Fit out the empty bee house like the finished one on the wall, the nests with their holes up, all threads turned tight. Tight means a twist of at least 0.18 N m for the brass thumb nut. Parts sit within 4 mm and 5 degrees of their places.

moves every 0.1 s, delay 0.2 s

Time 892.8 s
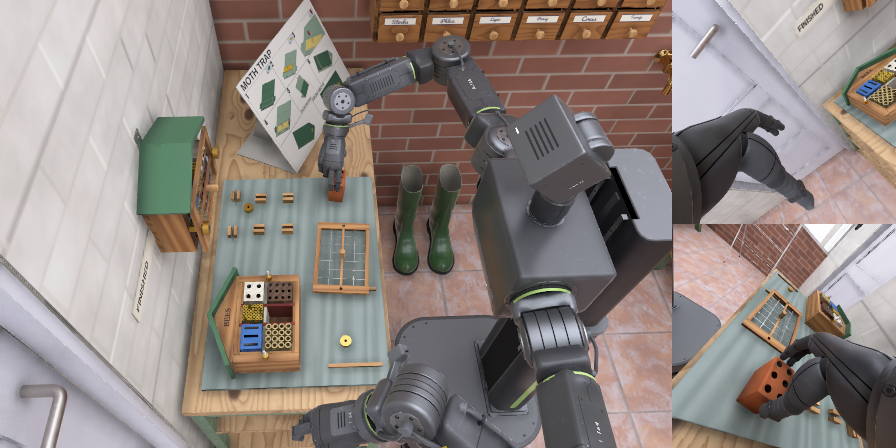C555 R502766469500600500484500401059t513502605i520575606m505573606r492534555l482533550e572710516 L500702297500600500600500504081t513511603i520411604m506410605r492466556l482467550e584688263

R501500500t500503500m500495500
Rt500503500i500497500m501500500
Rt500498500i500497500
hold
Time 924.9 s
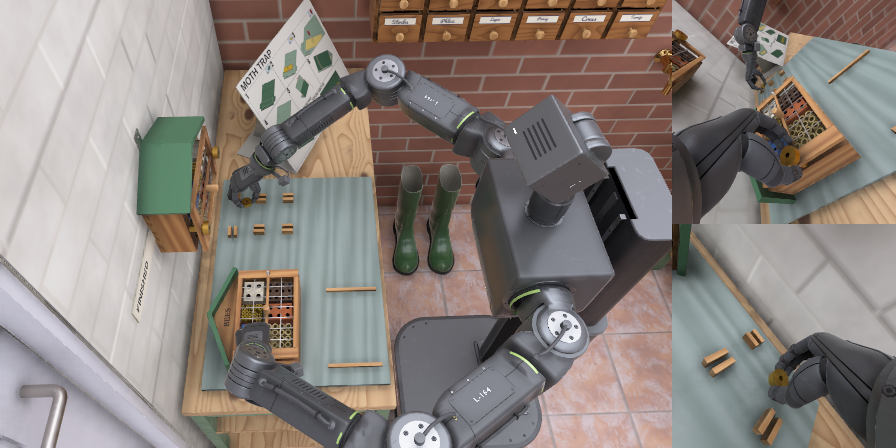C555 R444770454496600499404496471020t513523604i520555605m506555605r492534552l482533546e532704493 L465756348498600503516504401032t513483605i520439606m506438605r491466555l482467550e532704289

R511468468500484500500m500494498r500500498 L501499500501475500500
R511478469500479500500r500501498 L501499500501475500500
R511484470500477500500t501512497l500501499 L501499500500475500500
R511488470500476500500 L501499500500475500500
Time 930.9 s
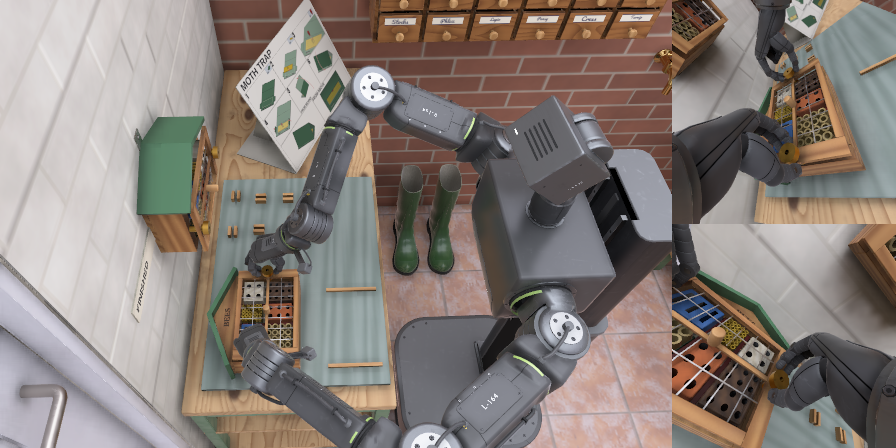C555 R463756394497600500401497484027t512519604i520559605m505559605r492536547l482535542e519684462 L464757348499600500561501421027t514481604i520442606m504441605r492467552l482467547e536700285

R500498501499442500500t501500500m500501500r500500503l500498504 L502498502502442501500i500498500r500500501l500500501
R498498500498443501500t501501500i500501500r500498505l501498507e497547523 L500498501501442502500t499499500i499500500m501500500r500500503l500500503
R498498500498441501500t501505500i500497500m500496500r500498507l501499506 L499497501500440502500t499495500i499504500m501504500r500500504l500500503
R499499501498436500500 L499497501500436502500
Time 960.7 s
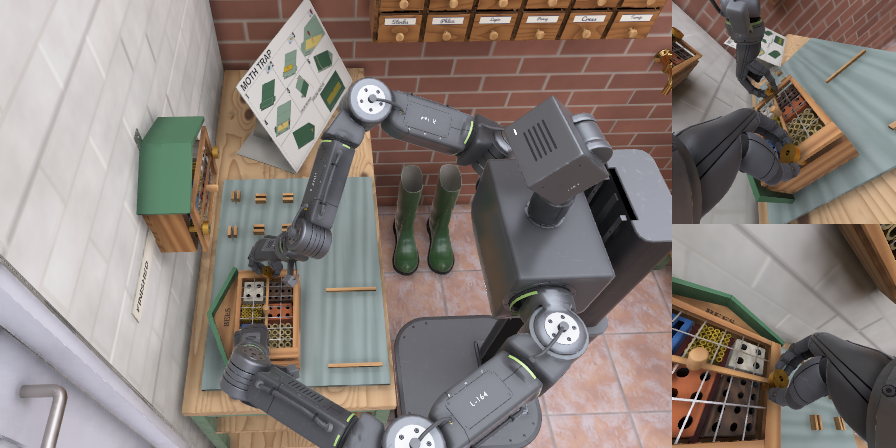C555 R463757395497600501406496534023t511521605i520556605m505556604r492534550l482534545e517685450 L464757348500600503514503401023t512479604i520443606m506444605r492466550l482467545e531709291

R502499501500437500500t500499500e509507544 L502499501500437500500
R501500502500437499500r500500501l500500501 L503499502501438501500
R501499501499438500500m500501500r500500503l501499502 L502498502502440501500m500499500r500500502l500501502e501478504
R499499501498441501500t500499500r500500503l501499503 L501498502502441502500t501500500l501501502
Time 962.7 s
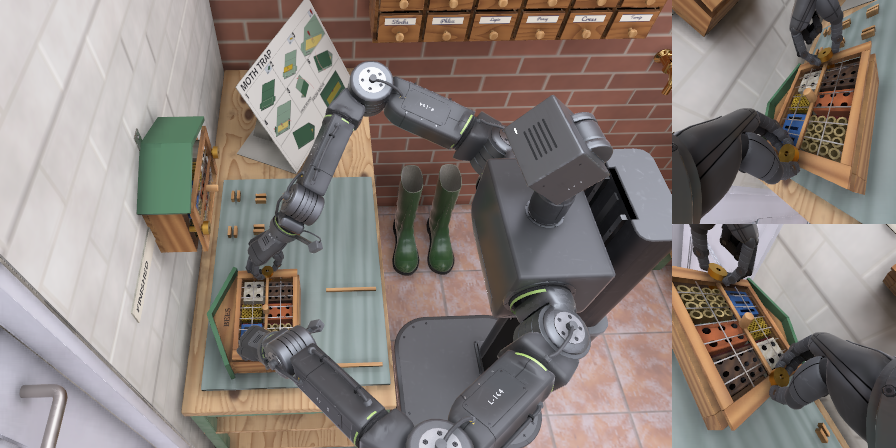C555 R463757395498600499404498472019t512523604i520556605m505555605r492533550l482533545e519691467 L464757348499600500570500429019t513477605i520445605m505446604r492467550l482467545e537699284

R501498500500556501500t500503500i500498500m500498500r500501500l501500500e495477442 L501498502503556500500t499497499i500502499m500501499r500501500l501500500
R501498500501542501500t499500500i500501500m500501500r500500501l500499501e499480451 L501498502504541500500t500501500i500501500m500499500r500501501l500500501
R501498501501524501500t500499500i500502500m500502500 L502498502503524500500t500501500i500499500m500499500
R501498501501512500500i500503500m500502500 L502498502501512500500t500502500i500499500m500498500l500501501
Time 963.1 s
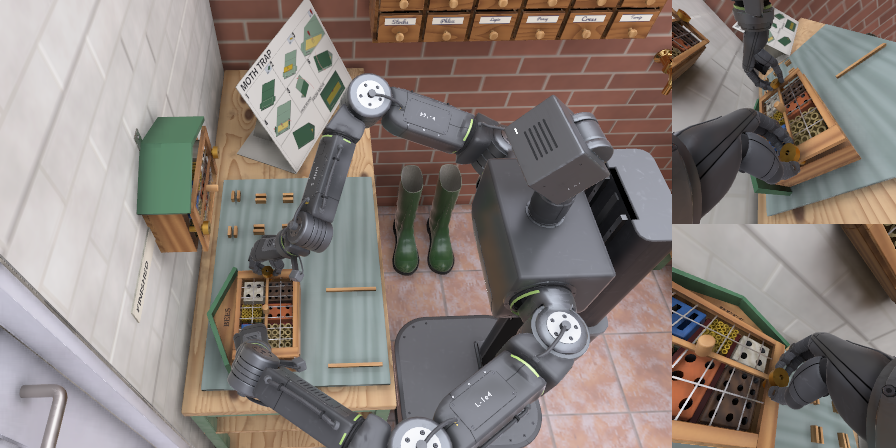C555 R463757395497600501406497534021t511522604i520556605m505555605r492534549l483533544e517685451 L464757348500600502513502401021t513478605i521444606m505445604r492467549l482466544e531708291

Rt501499500i500503500m500503500 Lt499502500i500498500m500497500
Ri500501500m500502500 Lt499503500i500497500m500497500
Rt500499499i500499500
Lr500500501l500500501
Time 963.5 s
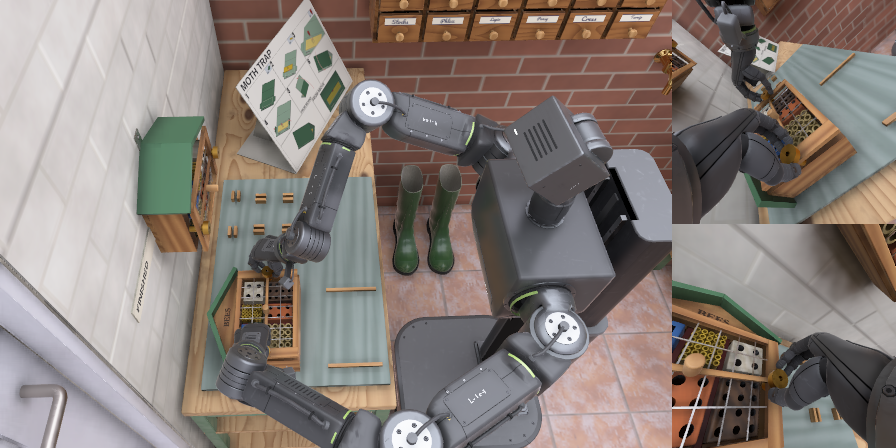C555 R463757395497600502410497544026t512520604i520559605m505558605r492533550l482533545e517683447 L464757348500600503503503400026t513480605i521441606m505442605r492467550l482467545e529709293

R502500500500497500500 L501499500500496500500i499500500r500500502l500500502
R502500500500489500500i500501500m500502500r500500502l500500501 L501499500500489500500m500499501r500499504l500500503
R501499501500475500500t501499501r500500503l500500502e503498520 L501499500500475500500l501500503
R501499501499457500500l500500502 L501500501499457500500r500499503l500500502
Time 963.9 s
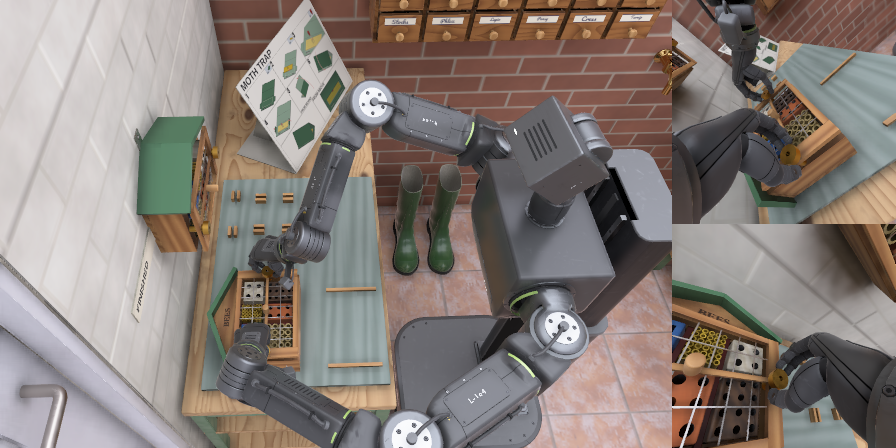C555 R463757395497600502409497540026t512520603i520558605m505558605r492533550l482533545e517683448 L464757348500600503507503400029t512482605i520440606m505441605r492467552l482467547e530709292

R501499501499444500500i500501501r499500503e508501545 L502500500499443500500r500500502e521472477
R502499501499438500500r499501503l500500501 L502499501500438501500l500500501
R502499502499438500500i500501500m501500500r500500502l500500501 L503498502501439501500
R501499502499440500500r500500501l500500501 L503498502502442501500e504473502
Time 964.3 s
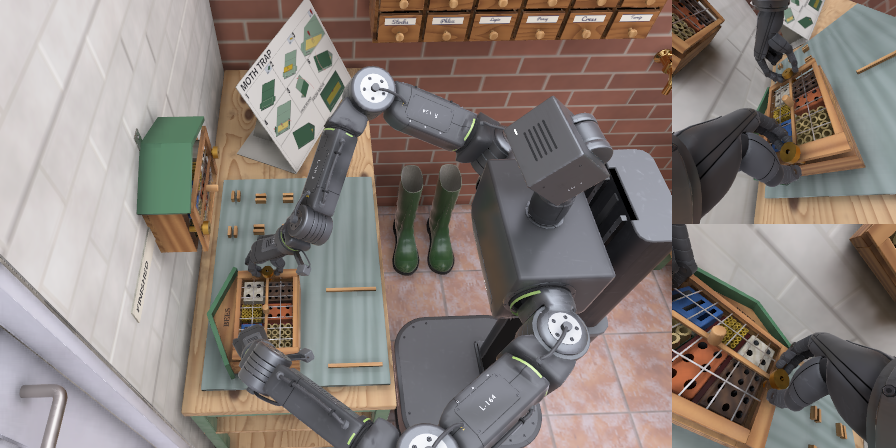C555 R463757394498600500400498496029t513519604i520560605m505560605r492533553l482533547e518683456 L464757348499600500551501414029t512482605i520440606m505440606r492466555l482467549e534705286

R500499501499443501500r500500501l500500501 L502498502502443501500
R499498499498443502500t500505500i500496500m500495500l500500502e497548526 L500498501501443502500t500494500i500506500m500506500
R498498499498442501500e493569519 L499497500501440502500
R499498502498442500500t500505500i500496500m500495500 L499498500500441502500t500494500i500506500m500506500
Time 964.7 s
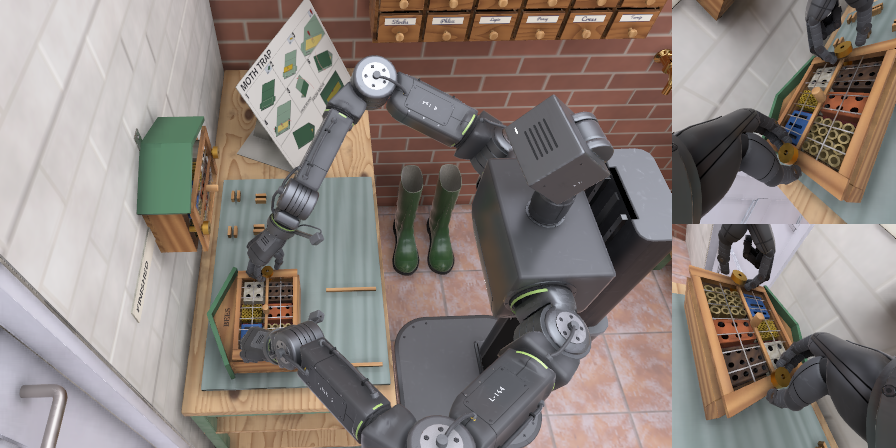C555 R464757394499600500430499428027t513520605i520559605m506559605r492534555l482533549e521690470 L465757348499600500596501471027t512481605i520442606m505442606r492466555l482467550e536694286

R500499503497450500500t499500500i500495500m500496500 L500498501500450502500t500498499i500503499m500502499
R501499501497466500500t499504499i500499500m500499499 L500498500499467502500t502493498i499504498m500503498r500500499
R502499500498497500500t500508498i499497499m500497498r500500499l501500499 L501498500499497501500t503487496i499505498m500504497r500500497l501500498
R503499500499526500500t501512497i499496498m500496498r500500497l501500498 L501498500500525500500t504485496m500504498e509502486
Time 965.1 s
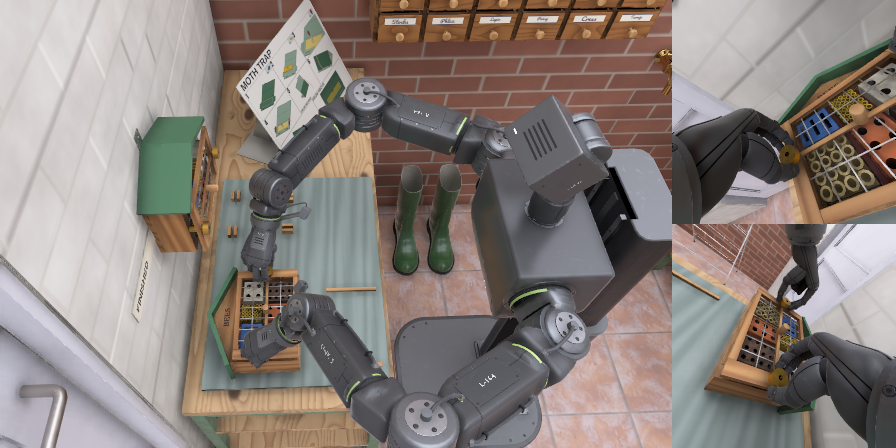C555 R463757395499600498479497402022t513521605i520556606m505555606r492534556l482533550e518708471 L464757348497600500596503527021t511479605i520446605m505446605r492466555l482467550e531692294

R502499500500547500500t501509498 L501499500500546499500
R502499500499556500500t502509498i499495499l501500498 L501499500500556500500i499505499r500500498l501500498
R502498499499559501500t502510497m499494498r500500498l501500498 L500499500500560500500t501491498i499504499m500502500r500500498
R502498500499559501500t502511497r500500498 L500498500501560501500t500490497i499506498m500504499r500500498l500500498
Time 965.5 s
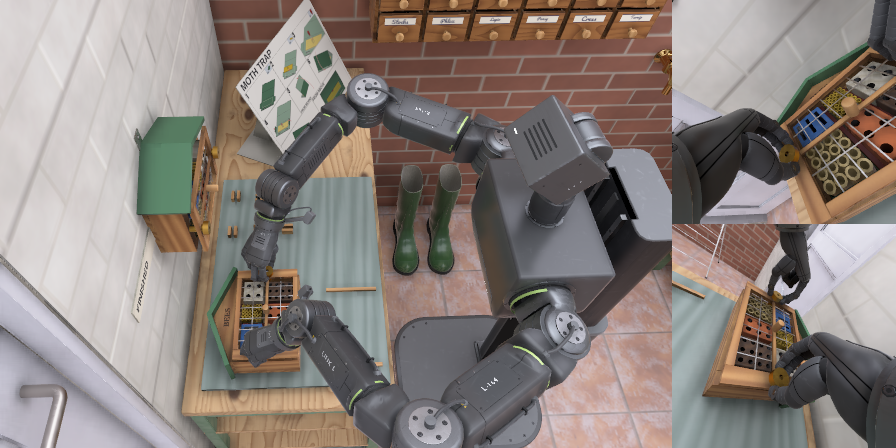C555 R463757395499600499450498413020t512523604i520556605m506555605r492534553l482533548e519703474 L465757348498600500600502498019t513477604i520445605m505446605r492466552l483467548e533693291

R501498500499560501500t503511497r500500498l500500498 L500498500501559501500t500489497r500500498l500500498
R501498500499560502500i499494498r500500498l500500498 L500498500502559502500t500488497i499507498m500505498r500500498
R501498500500562502500e489489458 L500498501502561501500r500499498l500499498
R501498499501563502500t502510497m500495498r500500498e490480443 L500498501502564501500m500504499
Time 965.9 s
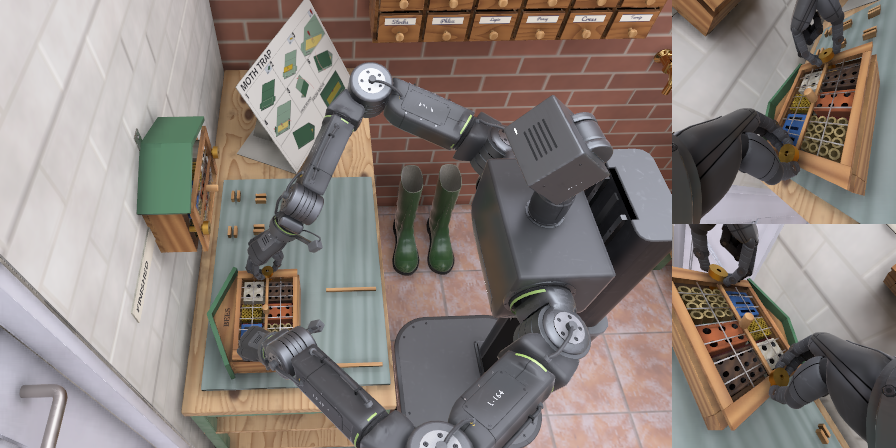C555 R463757395499600499407499463019t513524604i520556605m505555605r492533551l483533546e520693470 L464757348499600501577501436019t513477604i520445605m505446605r492466550l483467545e537697284

R501498500501556501500t501505499i500497499m500498499r500500499e494477442 L501498502502557501500t500494499i500503500m500502500l501500500
R501498500501543501500t499500500i500500501m500501500r500500501l500500501 L501498502502543501500t499500500i500501500m500499500r500501501l500501501
R501498501501515501500t500499500i500502500e501487477 L502498502501516500500t499501500i500499500
R501498501501484501500t501499500i500502500m500502500 L502499501500485500500t499502500m500498500e505494493
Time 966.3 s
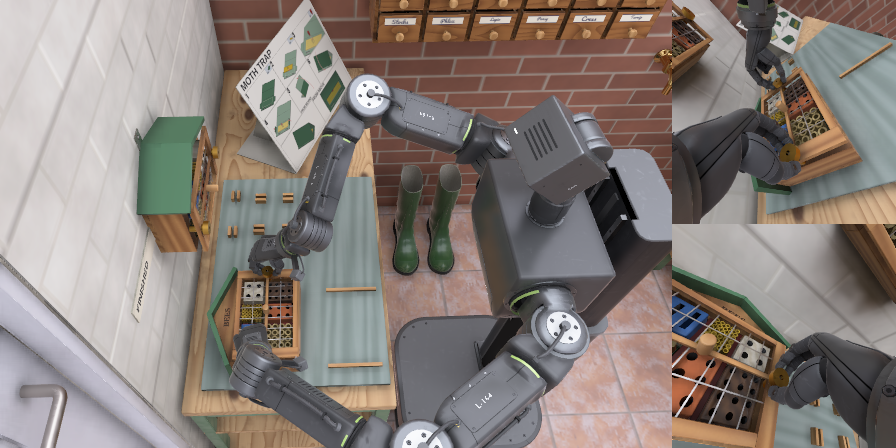C555 R463757395497600500406497533021t512522604i520556605m505555605r492533550l482533545e517686452 L464757348499600503516503401021t514478605i520444606m505445605r492466549l483467544e531709290

R501499502500459500500t501499500i500503500m500502500 L502499501499459500500t499502500i500498500m500497500
R502498501500444500500t501498500i500503500m500503500e509500543 L502499500499443500500t499502500i500497500m500497500
R502499502500438500500 L502499501500438500500
R501500501500436500500 L503499502501438501500m500498500r500500501l500500501
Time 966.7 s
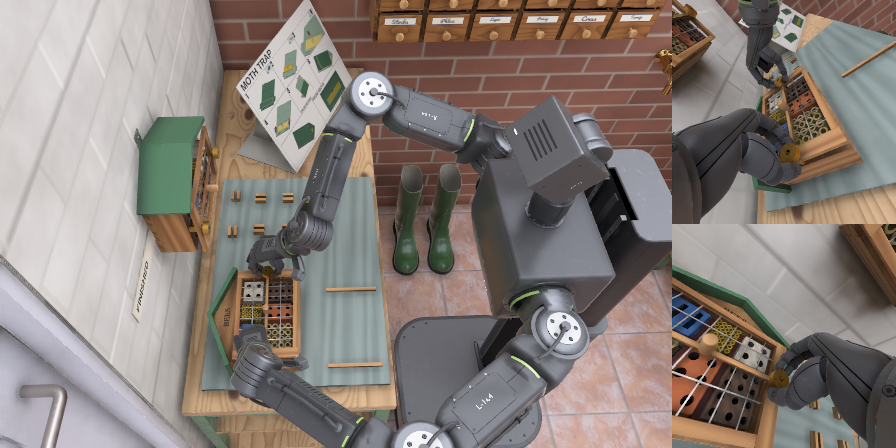C555 R463757394497600500400497503026t513520604i520559605m505558605r492533551l482533545e518684458 L464757348499600501546501411026t513480605i520441606m505443605r492467549l482467545e535704286

R501500501499437500500m500501500r500500502l500500501 L503498502502439501500m500498500r500500503l500500502e502473504
R500499501499440501500 L502498502502441502500l500500502
R498497500498442502500t500501500m501499500r500501504l500500504e497547523 L500498501501441502500t499498500i500502500m500501501r499499505l500500504
R498498501498440501500t500505500i500496500m501495500l500500504 L499497501500439502500t500494500i500506500m500504501
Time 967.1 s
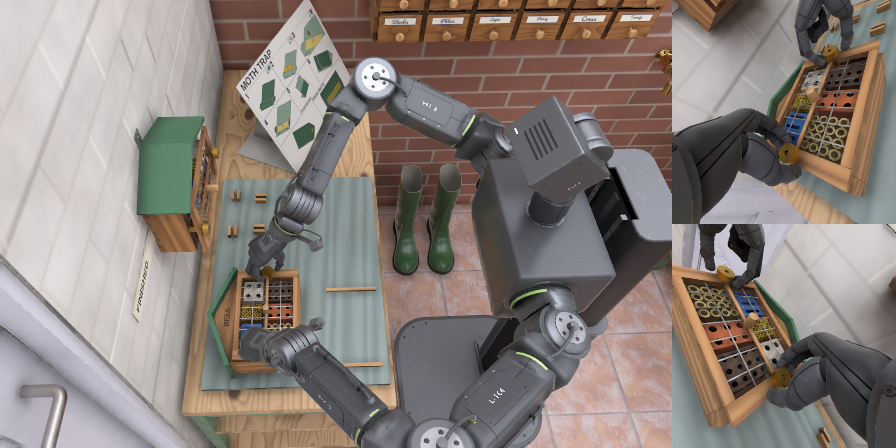C555 R464757395499600500422499437028t513519604i520560605m505559605r492533552l482533546e521688469 L465757348499600500592501460029t513481605i520440606m505440605r492467552l482467546e537695285

R499499502498436500500 L499497502500435502500i500506500m500505500e474491538
R501499502497442500500t499500500i500496500m500495500 L500497502500442502500t505492500i500502500m500506500r500500501e475490540
R502499501496456500500i500496500 L500498503500456502500t508493499i499503499m500502499
R503499500497486500500t499502500i500499500m500499500 L501498501499486501500t504491497i499504498m500502498r500500498l501499498
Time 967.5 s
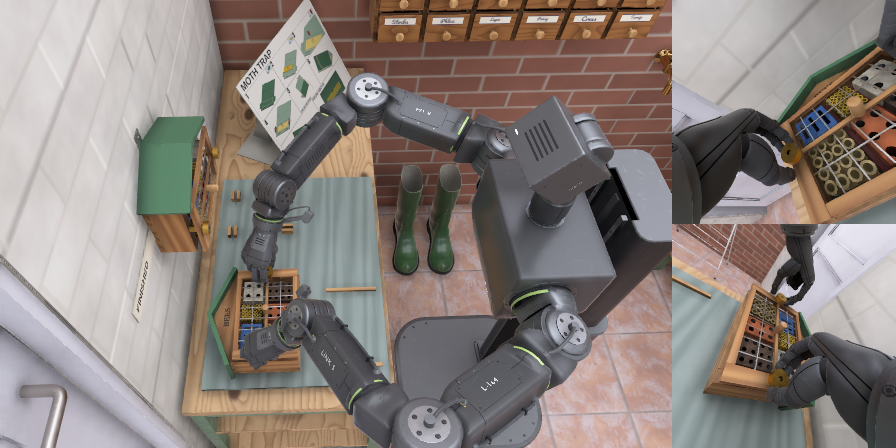C555 R463757395499600499479499402022t513521605i520556605m506555605r492534555l482533550e518705471 L464757348498600500596502528021t509478605i520444606m505445606r491466555l482467550e531692295

R503499500499518500500t500508498i500498499m500497498r500500499l500500499 L501499500499517500500t505486496i499506498m500503498e506500491
R502499500501542500500t501512497i499496499m500495498r500500497l501500498 L501499500499541499500i499504499r500500497
R502499500500554500500t502513497i499495499m500494498 L500498500500554499500l500500498
R502499500499559501500m499493497l501500498 L500499501500559500500t503490498m500502499r500500498e520507471
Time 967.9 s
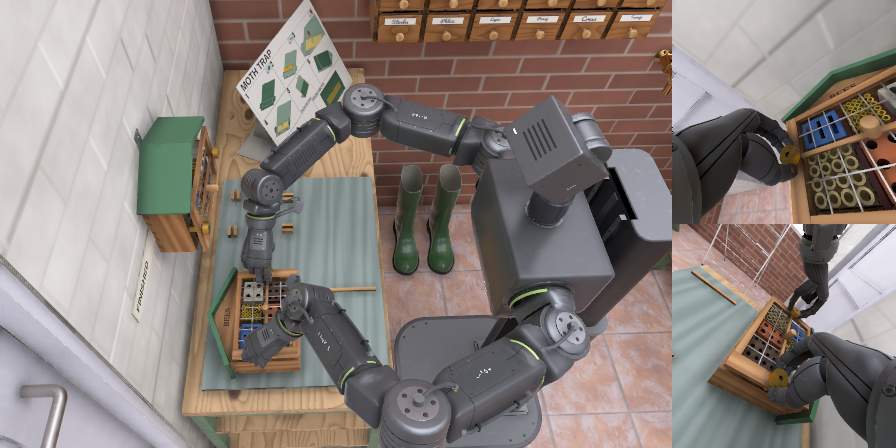C555 R463757395499600498483498402021t512522604i520555605m505555605r492534555l482533550e517707470 L465757348497600499595503531019t510478604i520446605m505446604r492466554l482467548e530691297

R502499500498559501500r500500498l500500498e504462493 L500499501501560500500t502492498m500501499r500500498l500500498
R502499500498558501500r500500498l500500498 L500499501501559501500t501491498m500502499r500500498
R501498501498559501500i499495498m500494498r499500498l500500498 L500498501501558501500t501490497i500506498m500503499r500500498l500499498
R501498500499559502500 L500498501501558502500t501489497i500507498m500504499r500500498
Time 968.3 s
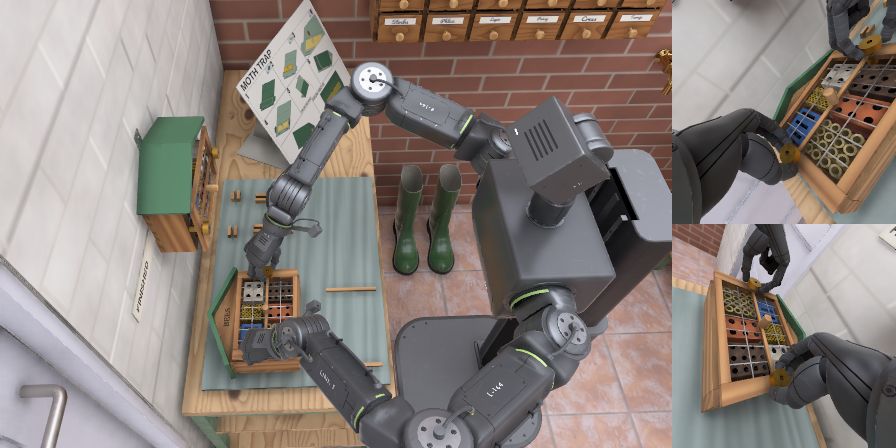C555 R463757395498600499426498432019t511523604i520555605m505554605r492534552l483533547e520694472 L465757348499600500594501466019t511477604i519444605m505445604r492466551l482467546e536692287

R501498500500562502500t503511497r500500498l500501498e489492460 L500498501502561501500r500499498l500499498
R501498500500565501500l500500499e489489448 L501498501502566501500t501490497i499506498m500503499
R501498501500559501500t501505499i500497500m500497499e492485445 L502498502503560501500t500495499i499503499m500501499
R501498501501545501500t499500500i500501500m500501500r500500501l500500501e496484451 L502498502503547501500t500501500i500501500m500499500r500501501l500500501
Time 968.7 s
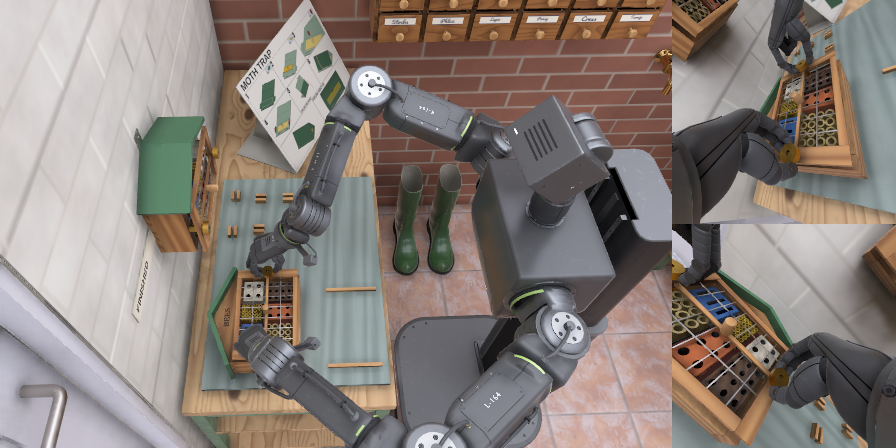C555 R463757395498600500400498503019t512523604i520555605m505554605r492534549l482533545e517689460 L464757348500600501545501411018t510476604i520444605m505446604r492465548l482465543e535704286

R502498501501529501500t500499500l500500501 L502498502502529501500t500502500i500499500m500499500
Rt501499500i500502500m500502500 Lt500502500i500499500m500498500
Rt501499500i500503500m500503500 L502498502500506500500t500502500i500498500m500498500
Rt500498500i500503500m500503500 Lt500503500i500498500m500497500
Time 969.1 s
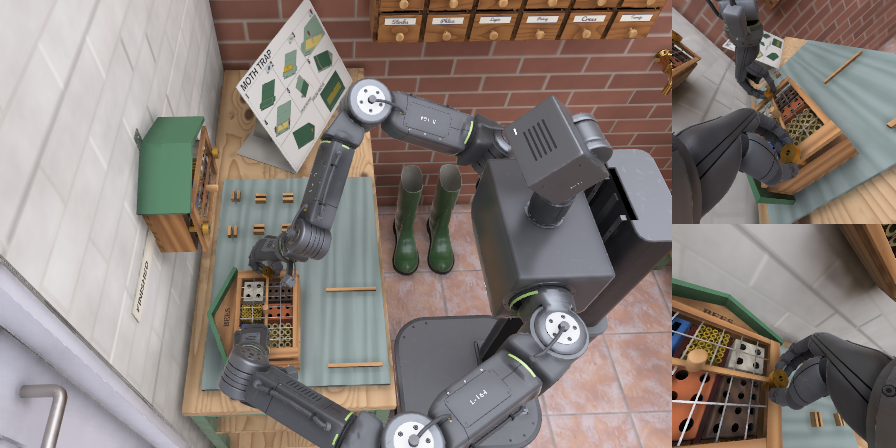C555 R463757395497600501410497543023t511521604i520557605m505556605r492534550l482533545e517684448 L464757348500600504505504400023t510478604i520443605m505444604r492466549l481465544e530708292

Lm500498500
Rt500498500m500502500r500500502l500500501 Lr500500501l500501501
R501499500500498500500t501499500r500500503l500500503 L501500500499498500500t501501500m500499500r500500503l501502502
R500499501500492500500r500500503e501498504 L502500500499491500500m500499501r500500503l500500502
